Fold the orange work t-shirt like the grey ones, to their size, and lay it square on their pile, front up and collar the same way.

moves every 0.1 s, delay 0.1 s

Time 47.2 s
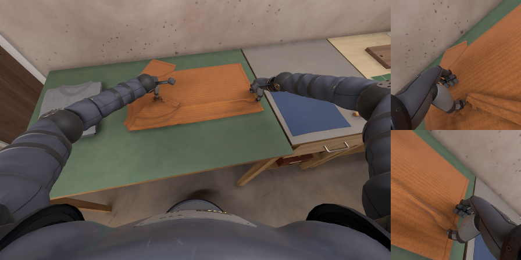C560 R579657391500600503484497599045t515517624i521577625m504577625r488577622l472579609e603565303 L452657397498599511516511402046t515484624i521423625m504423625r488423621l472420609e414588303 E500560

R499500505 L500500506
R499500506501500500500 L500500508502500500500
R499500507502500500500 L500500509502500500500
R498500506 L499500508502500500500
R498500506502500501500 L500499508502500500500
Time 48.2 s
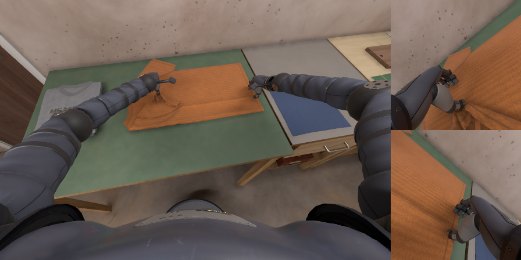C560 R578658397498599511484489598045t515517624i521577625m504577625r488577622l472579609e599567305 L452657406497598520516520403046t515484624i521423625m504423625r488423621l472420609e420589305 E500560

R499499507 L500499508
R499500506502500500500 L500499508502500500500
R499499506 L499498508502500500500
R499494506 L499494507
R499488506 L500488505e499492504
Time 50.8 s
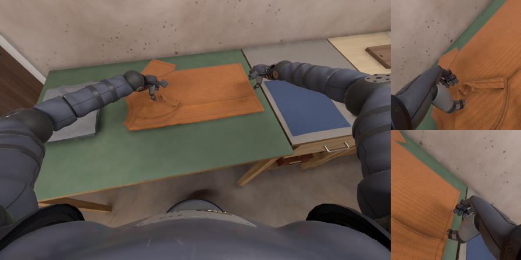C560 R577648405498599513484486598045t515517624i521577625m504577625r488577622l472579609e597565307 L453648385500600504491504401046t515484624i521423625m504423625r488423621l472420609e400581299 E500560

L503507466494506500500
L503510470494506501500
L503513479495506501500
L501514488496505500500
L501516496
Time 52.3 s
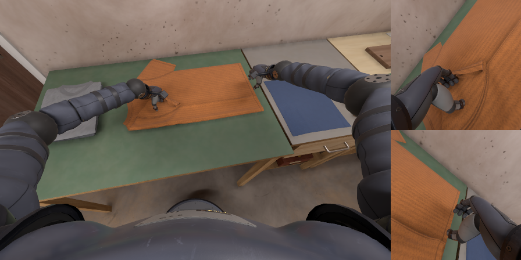C560 R577648405498599513484486598045t515517624i521577625m504577625r488577622l472579609e597565307 L455659380499600494478494403046t515484624i521423625m504423625r488423621l472420609e402583299 E500560

L501500513
L501500513501500500500
L501500513
L501500513
L501500514
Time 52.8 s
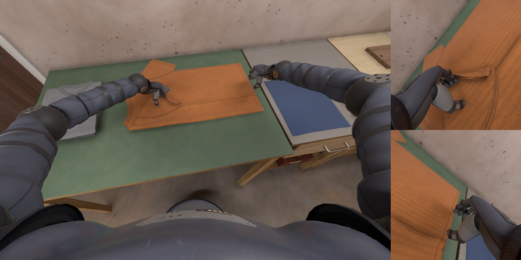C560 R577648405498599513484486598045t515517624i521577625m504577625r488577622l472579609e597565307 L456659387499600495478495403046t515484624i521423625m504423625r488423621l472420609e407583303 E500560

L501500513
L501500513501500500500
L500500513
L501500513
L501500514
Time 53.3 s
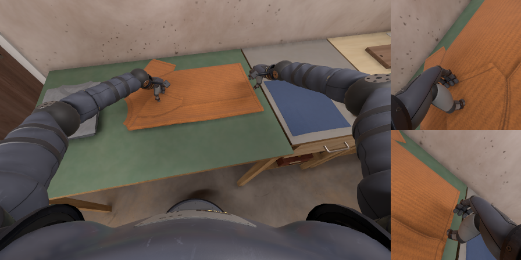C560 R577648405498599513484486598045t515517624i521577625m504577625r488577622l472579609e597565307 L457659394499600496478495403046t515484624i521424625m504423625r488423621l472420609e414583306 E500560

L501500514501500500500
L501500513
L501499513501500500500
L501495513504498499500
L501492513507497499500
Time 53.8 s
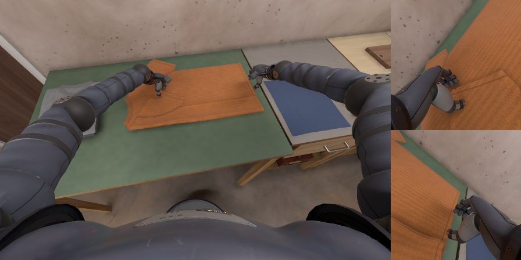C560 R577648405498599513484486598045t515517624i521577625m504577625r488577622l472579609e597565307 L457659402499600497478497402046t515484624i521424625m504423625r488423621l472420609e423583310 E500560

L500489512508497499500
L499488511508497499500
L498486510507496499500
L499485509506495499500e495494501
L499483508506495499500e493493501
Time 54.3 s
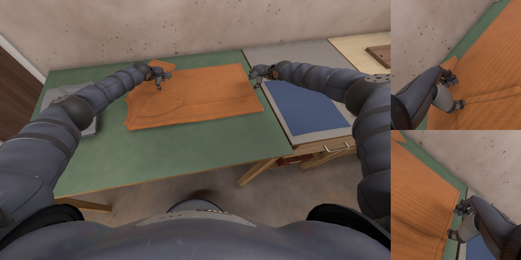C560 R577648405498599513484486598045t515517624i521577625m504577625r488577622l472579609e597565307 L457652409501599511485511402046t515484624i521424625m504423625r488423621l472420609e423582310 E500560

L498483507505496499500
L498489504503498499500
hold
hold
hold
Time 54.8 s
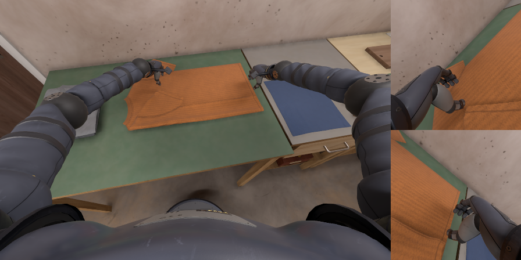C560 R577648405498599513484486598045t515517624i521577625m504577625r488577622l472579609e597565307 L457646412502598517490517402046t515484624i521424625m504423625r488423621l472420609e420580310 E500560

hold
L500500499
L500500498 B502500500
L500500497 B503500500
L500500496 B504500500
L500500495 B505500500
L500500494 B506500500
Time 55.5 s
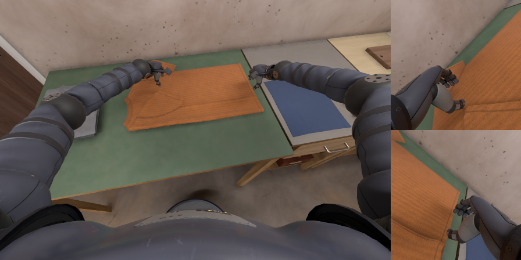C560 R577648405498599513484486598045t515517624i521577625m504577625r488577622l472579609e597565307 L457646410502598517490517402046t515484624i521424625m504423625r488423621l472420609e418580309 E500560

L500500493 B507500500
L500500491 B508500500
L500500491 B509500500
L499501490 B510500500
L500500489 B511500500
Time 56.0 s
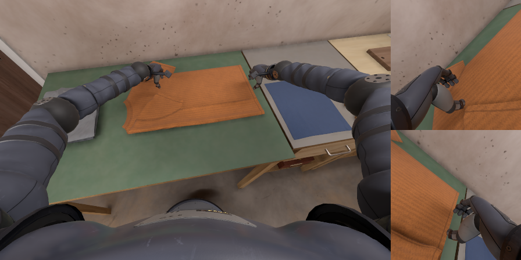C560 R577648405498599513484486598045t515517624i521577625m504577625r488577622l472579609e597565307 L457646406502598517490517402046t515484624i521424625m504423625r488423621l472420609e414581307 E500560

L500500488 B511500500
L500500488 B512500500
L500500486 B513500500
L500500486 B514500500
L500501486 B514500500
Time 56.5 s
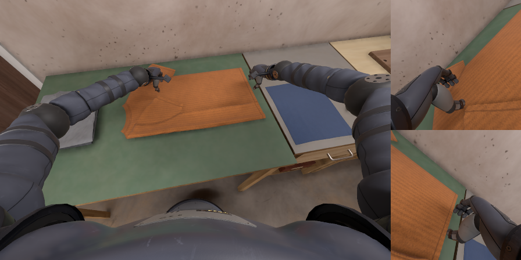C560 R577648405498599513484486598045t515517624i521577625m504577625r488577622l472579609e597565307 L457646400502598517490517402046t515484624i521424625m504423625r488423621l472420609e408582303 E500560

L500500485e489499494 B515500500
L500500484 B515500500
L500500484 B516500500
L500500483 B516500500
L500500484 B517500500
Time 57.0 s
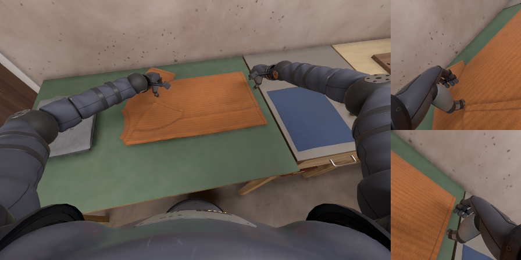C560 R577648405498599513484486598045t515517624i521577625m504577625r488577622l472579609e597565307 L456647391502598517490518402046t515484624i521424625m504423625r488423621l472420609e402583299 E500560

L500500484 B517500499
L501500483 B517500499
L500500482 B516500500
L500500483 B517500500
L500500483 B517500500
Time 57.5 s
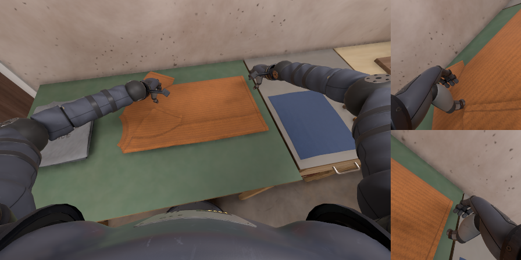C560 R577648405498599513484487598045t515517624i521577625m504577625r488577622l472579609e597565307 L456646382502598517490517402046t515484624i521424625m504423625r488423621l472420609e396584294 E500560

L500501483 B517500500
L500500484e492498493 B516500500
L500500484e493498494 B516500500
L500500484e493500493 B516500500
L500500484e493500493 B515500500
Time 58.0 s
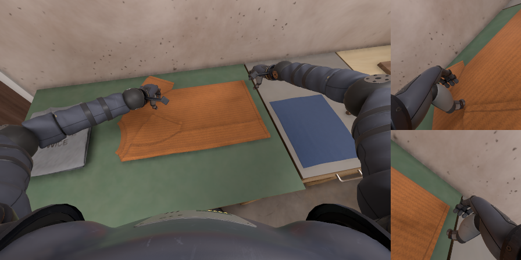C560 R577648405498599513484487598045t515517624i521577625m504577625r488577622l472579609e597565307 L456647373502598517490517402046t515484624i521424625m504423625r488423621l472420609e392585289 E500560

L500500485 B514500500
L500500485 B514500500
L500499486 B514500500
L500500487 B513500500
L500500488 B512500500
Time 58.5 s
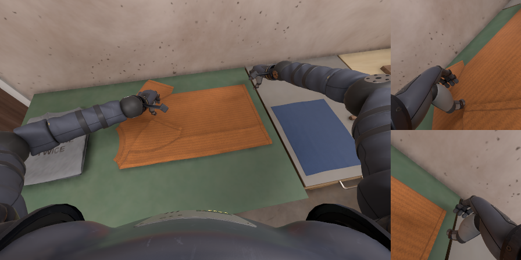C560 R577648405498599513484486598045t515517624i521577625m504577625r488577622l472579609e597565307 L456646364502598517490517402046t515484624i521424625m504423625r488423621l472420609e388585286 E500560

L500500488 B511500500
L500500489 B511500500
L500500490 B510500500
L500500492 B509500500
L500500492 B507500500
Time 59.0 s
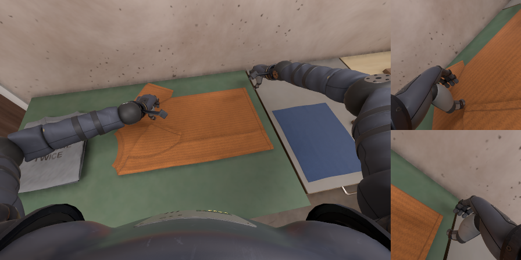C560 R577648405498599513484486598045t515517624i521577625m504577625r488577622l472579609e597565307 L456647358502598517490517402046t515484624i521424625m504423625r488423621l472420609e386585282 E500560

L500500493 B506500499
L500499494 B506500499
L500499495 B505500500
L500500497 B504500500
L500501497
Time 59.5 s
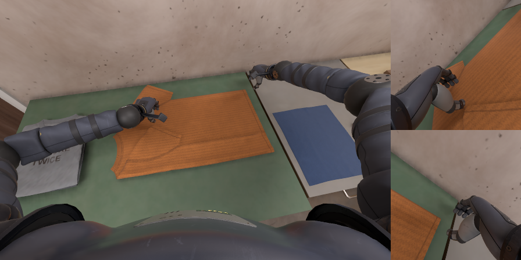C560 R577648405498599513484486598045t515517624i521577625m504577625r488577622l472579609e597565307 L456646355502598517490517402046t515484624i521424625m504423625r488423621l472420609e385586281 E500560

L500500498
hold
hold
hold
hold
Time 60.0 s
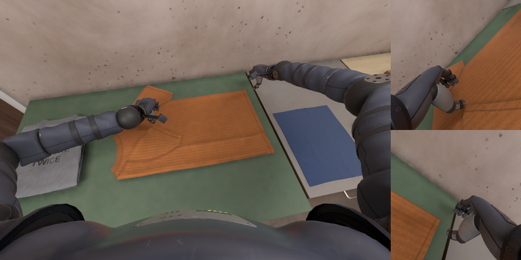C560 R577648405498599513484486598045t515517624i521577625m504577625r488577622l472579609e597565307 L456646354502598517490517402046t515484624i521424625m504423625r488423621l472420609e385586281 E500560

R499501500 L498500506499499500500
R498502499499500500500 L497500513499498500500
R497503498498500500500 L496500519498497500500
R496503498 L495500523498497500500
R495504498498500500500 L493500526497496500500
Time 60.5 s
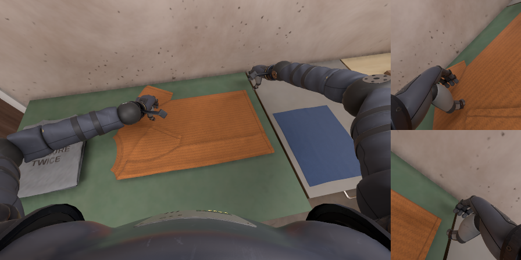C560 R576649404498599512484488598045t515517624i521577625m504577625r488577622l472579609e597565307 L455647359502599515493515401046t515484624i521424625m504423625r488423621l472420609e386586283 E500560

R494504497498500499500 L493500528497495500500
R494505497498500499500 L493501530497495500500
R494505497498500500500 L492502532497495500500e515496519
R494506497497500500500 L492503533497495500500
R494506497497499500500 L492503534497495500500
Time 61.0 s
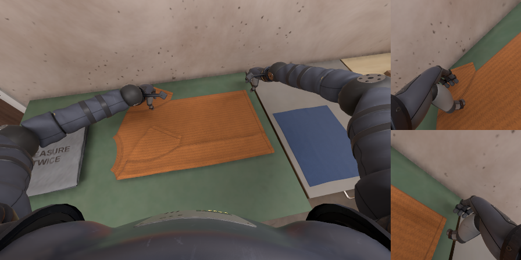C560 R573651403499600508484491598045t515517624i521577625m504577625r488577622l472579609e595566308 L451647375501600509501509400046t515484624i521424625m504423625r488423621l472420609e393584291 E500560

R494505497497499500500 L492503533496495500500
R494505496497500499500 L492504532497495501500
R494505497498500499500 L493507530498495501500
R494505498498500500500 L494509528498496500500
R495504497498500500500 L494511525499496500500
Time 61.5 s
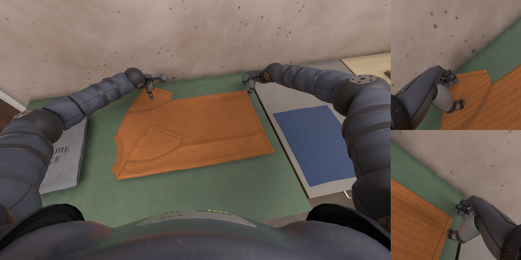C560 R569654401500600503483497599045t515517624i521577625m504577625r488577622l472579609e592567309 L447650393500600502511503401046t515484624i521424625m504423625r488423621l472420609e406584301 E500560

R496503497498500499500 L494511522499496500500
R496502498 L496510517
R497502499499500500500 L497508513500498500500
L498505507
L499501502
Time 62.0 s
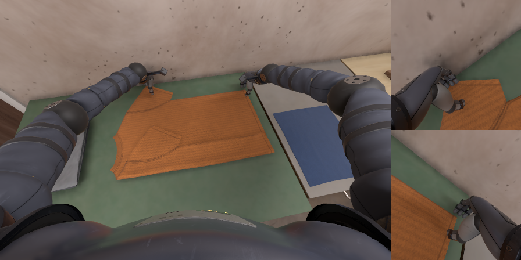C560 R567656400500600500483500599045t515517624i521577625m504577625r488577622l472579609e590568309 L445656404500600500516500401046t515484624i521424625m504423625r488423621l472420609e420584308 E500560

hold
hold
R499502499 L500502500
R499504498 L500504501
R499506498 L501506501
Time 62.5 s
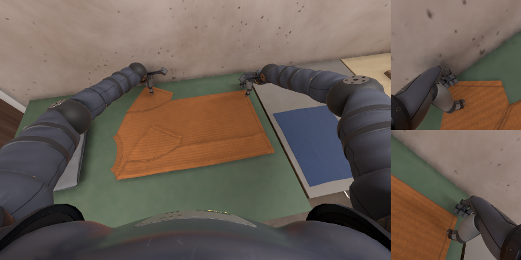C560 R567656400500600500483500599045t515517624i521577625m504577625r488577622l472579609e590568309 L444656404500600500517500401046t515484624i521424625m504423625r488423621l472420609e421584308 E500560

R500507498 L501506500
R499507497 L501507500
R499507497 L500507500
R499506497 L501506500
R500504498 L501505500
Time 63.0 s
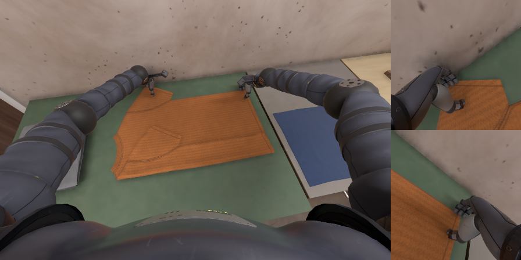C560 R566660398500600500483500599045t515517624i521577625m504577625r488577622l472579609e589570309 L445660405500600500517500401046t515484624i521424625m504423625r488423621l472420609e424585308 E500560

hold
Lt500499500
R500502500 Li501499500
hold
Rt500504500i500496500m500496500r500495500l500497500 Lt500495500i500504500m500504500r500504500l500505500
R500503499l500496500 L500503499m500505500l500506500
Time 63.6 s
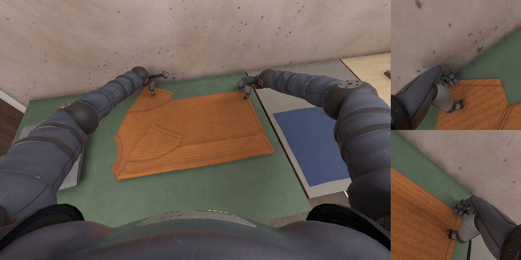C560 R566661398500600500483500599045t515517624i521577625m504577625r488577622l472579609e589571309 L445661405500600500517500401045t515483624i521423625m504423625r488423621l472421609e425586309 E500560

R501503498t500504500i500495500m500496500r500494500l500496500 L500503498t500495500i500504500m500505500r500505500l500506500
R501503497t500504500i500496500m500496500r500494500l500496500 L499503497t500495500i500504500m500505500r500504500l500506500
R501503497t500504500i500496500m500496500r500494500l500495500 L500503497i500504500m500505500r500504500l500506500
Ri500496500m500496500r500494500 L500503497t500496500i500504500m500505500r499504500l500505500
R501503498t500503500i500496500m500496500r500494500l500495500 L500503497t500495500i500504500m500505500r499504500l500505500
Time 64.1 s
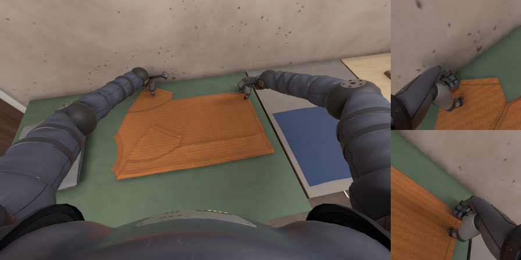C560 R567661397500600500483500599032t515523624i521570625m504570625r488567622l472572609e591570309 L445661404500600501517501401032t515477624i521430625m504431625r488430621l472431609e424586308 E500560

R501503497t500503500i500496500m500496500r500494500l500495500 L500503497t500495500i500504500m500505500r500504500l500505500
R500503497t500503500i500495500m500496500r500494500l500495500 L500503497t500495500i500504500m500505500r500504500l500505500
R500503497t500503500i500495500m500496500r500494500l500494500 L500503497t500495500i500504500m500505500r500504500l500505500e496498500
R501503497t500503500i500495500m500496500r500494500l500494500 L500503497t500495500i500504500m500505500r500504500l500505500
R501503497t500503500i500495500m500496500r500494499l500494500e501496500 L499503497t500495500i500504500m500505500r500504500l500505500
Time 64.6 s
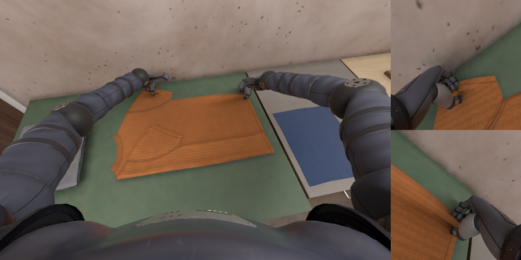C560 R567661396500600500483500599021t515528624i521564625m504564625r488558622l472564609e592569309 L446661403500600501517501401019t515471625i521436625m504439625r487436621l472439609e421586308 E500560

R501503496t500503501i500495500m500496501r500494499l501494500 L499503496t500494500i500504500m500505500r500504500l501505500
Rt500503501i500495500m500496501r500494500l501494500 L500503496t500494500i500504500m500505500r500504500l501505500
R501503497t500503501i500495500m500495500l500494500 L500503497t500494500i500504501m500505500r500505500l500505500
R501504496t500505500i500494500m500494500r500496500l500494500 L500503497t500494500i500504501m500505500r500505500l500505500
R501504497t500505500i500494500m500494500l500494500 L500504497t500493500i500505500m500505500r500505500l500505500
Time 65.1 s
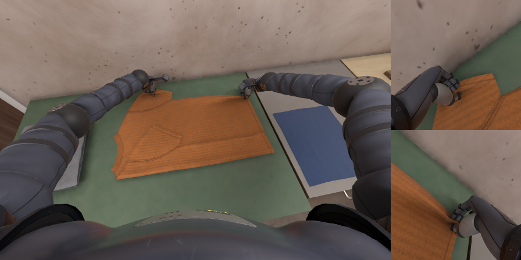C560 R567661394500600500483500599008t515534624i521557626m504558626r488549622l472554610e593568309 L446661401500600501517501401005t515464625i521442626m504446626r487443621l472447609e419586307 E500560

R500504497t500505500i500493499m500494500 L499504498t500493499i500507499m500506499r500505500
R500504498t499506500i500492498m500494499r500499500 Lt500492499i500507499m500506499r500505500
Rt500506500i500492498m500494499 Lt500496499i500507499r500505500
Rt500504499i499496499m500498499 Lt501490497i500506498m500503498r500505500
Rt501516494i498490496m500494497 Lt502477491i499512495m500507496
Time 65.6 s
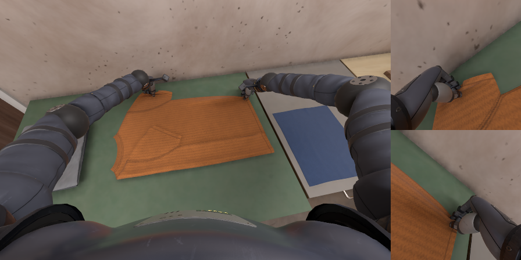C560 R567661394500600500483500599000t515537626i522553626m504552626r488547622l472549610e594567309 L446661401500600501517501401000t515462626i521446627m504449627r487451622l472451609e418586307 E500560

Rt502528488i498483493m500491495 Lt504466485i498517492m501510495
Rt504535483i498479490m501489494 Lt504463482i498520491m501511494
Ri497479491 Lm501510495
Lt505464483
L500504500
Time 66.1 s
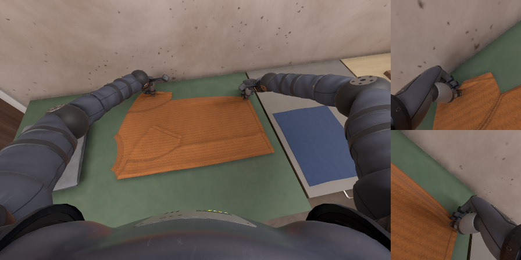C560 R567661394500600500483500599000t514539625i521552626m505551626r488547622l472549610e594567309 L446661400500600501517501401000t515460625i520446626m503451626r487453622l472451609e418586307 E500560

R501502500500500500500m500490495 L501498499
R501498499501500500500 L501489498500500501500
R501495498502500500500e509498496 L500482498501500501500
R501493498503500501500e511500494 L500479495502500500500
R501493497e510500494 L501480492502500500500
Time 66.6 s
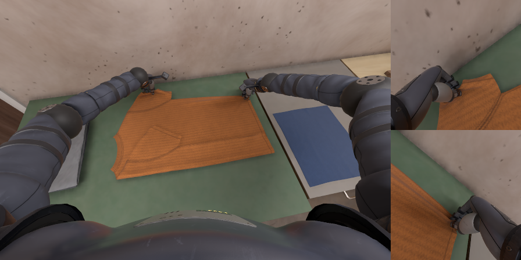C560 R567659392500600502483498599000t514539625i521552626m503551626r488547622l472549610e596566307 L446656399500600502517502401000t515459625i521445627m503450626r487453622l472451609e415585305 E500560

R501493496502500500500e510498494 L502481490502500500500
R500494496502500500500e509497495 L502482489
R501494496502500501500e509497495 L502484487501500500500
R501494495503500501500e510498494 L503484485501500500500
R502494494e510500494 L503484482501500500500
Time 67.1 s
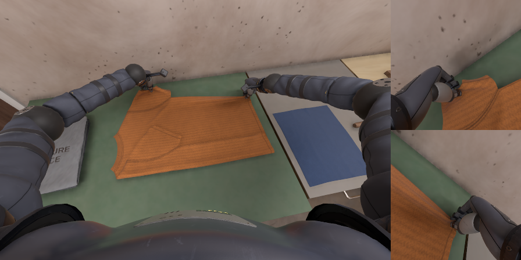C560 R568656391499600506483494598000t514539625i521552626m503551626r488547622l472549610e601565304 L447646393499600505517505402000t515459625i521445627m503450626r487453622l472451609e406583302 E500560

R501495493502500500500e511501492 L503485481502500500500
R501495493502500501500 L504486480
R501496492502500501500 L504487479501500501500
R501495492502500500500 L504488477501500501500
R502496492502500500500 L505490476502500500500
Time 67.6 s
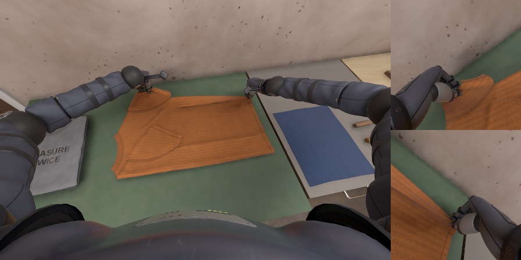C560 R568653387498599510484489598000t514539625i521552626m503551626r488547622l472549610e607565300 L449637382498600508517508402000t515459625i521445627m503450626r487453622l472451609e397581297 E500560

R502496492503500501500 L504491475e487496490
R502497491 L504492474501500500500
R501497491502500500500 L505492474
R502497491502500500500 L505495473501501501500
R502498490502500501500 L505496473502501501500
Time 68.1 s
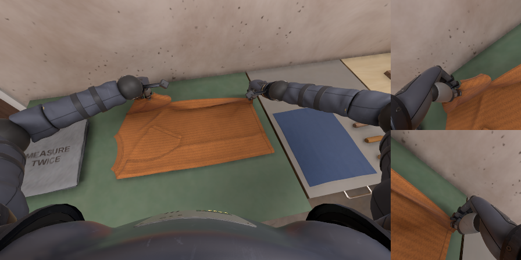C560 R569651383498599515484485598000t514539625i521552626m503551626r488547622l472549610e613567294 L451633368498599511517511402000t515459625i521445627m503450626r487453622l472451609e390580291 E500560

R502498491503500501500 L505498472
R501499491 L505499472501500500500
R501499491502500500500 L505500473501500500500e494501492
R502499491502500500500 L505502473501500500500e495501493
R502500491502500501500 L505503474501500500500e496503492
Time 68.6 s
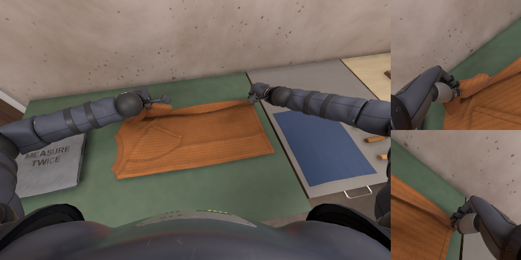C560 R570650378497598519484481597000t514539625i521552626m503551626r488547622l472549610e617569289 L453632353498599515516515402000t515459625i521445627m503450626r487453622l472451609e386581286 E500560

R501500491503499501500 L505504474502500500500e497505492
R502502491 L504506475
R501502492502500500500 L504507476501500501500
R501501493503500500500 L504509477501500501500
R502502493 L505510478502500500500
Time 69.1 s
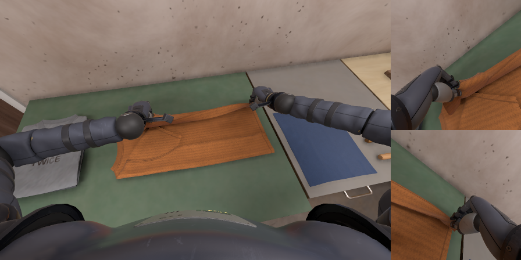C560 R570650373496597524483476596000t514539625i521552626m503551626r488547622l472549610e621571283 L456635339497598518516518403000t515459625i521445627m503450626r487453622l472451609e384584281 E500560

R502503493502500501500 L504511480
R501503493503500501500 L503512481501500500500
R501504494 L503513482501500501500
R501504495502500500500 L503514484502500501500
R501504495503500500500 L503515486e502507495
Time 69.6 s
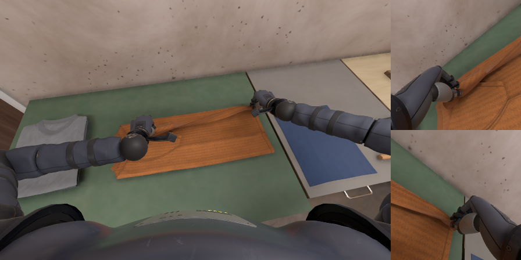C560 R571652370495596527484472595000t514539625i521552626m503551626r488547622l472549610e622574279 L458641328496598521516521404000t515459625i521445627m503450626r487453622l472451609e384589277 E500560

R501505496 L502516488501500500500e502505496
R501505497502500501500 L501517491502500500500
R500505497503500501500 L501518492
R500506497 L501517494502500500500
R500506499502500500500 L501518496502500501500
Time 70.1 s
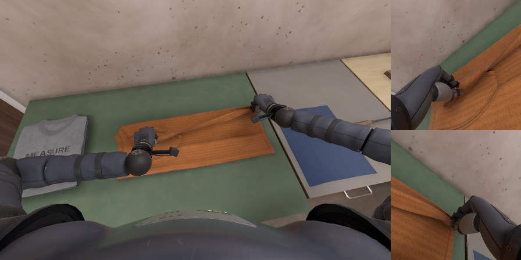C560 R571655368494595532484468593000t514539625i521552626m503551626r488547622l472549610e623578275 L459651323496597524516524404000t515459625i521445627m503450626r487453622l472451609e386593273 E500560

R500504500 L501513498
L500506499
hold
hold
hold
hold
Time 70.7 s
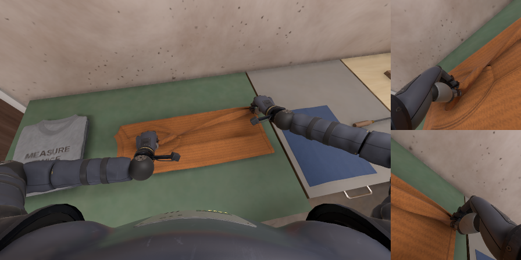C560 R571656368494594533484466593000t514539625i521552626m503551626r488547622l472549610e622580274 L459655322496597525516526405000t515459625i521445627m503450626r487453622l472451609e387596272 E500560

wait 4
R500500498498500500500t505529487i499484493m501493496r499503500l499502500 L500500499499499499500t503470486i499517493m501506496r500497501l499498501
R501500497496500500500t503510495i500502500m501506499r499511501l498513501 L500499498497499499500t501491495i500500498m501493499r500489501l498491502
R501500497496500499500t502485500i502518500m501519500r499521501l499525501 L500499498497499499500t500515499i499484499m501481501r499473502l499475501
R501500496496500499500t502476501i503522500m501524501r500522500l501525500 L501499498497499500500t499526500i499480499m501479500r499475500l501473499
R501500496495500499500t501474501i501521499m500518500r501515499 L501500497496498500500t499529500i499480499m501485499r501483499l502481498
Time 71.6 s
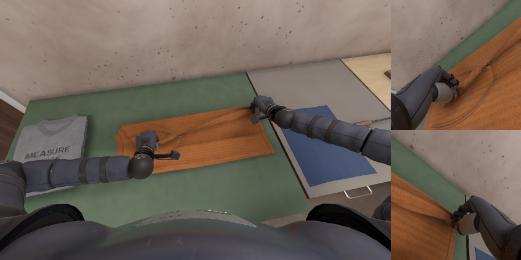C560 R572656367495596529484470594004t515539623i520557627m504558625r487558623l470562611e623578275 L459655322497597522517522404002t516458623i522441626m504442625r487441623l470440611e387596272 E500560

R500500496495500499500t500488500i500511499m500510500r501509499l502507499 L501500497496498499500t499515500i500491499m500489499r501492498
R500500496495500499500i500503499m500503499r500506500l501503499e500490507 L501499497497499499500t500504500
R501500497495500499500e500489507 L500499497497499499500
R501500497495500499500t500501500 L500500497497498499500
R500500496495500499500r500501500 L500500498497498499500
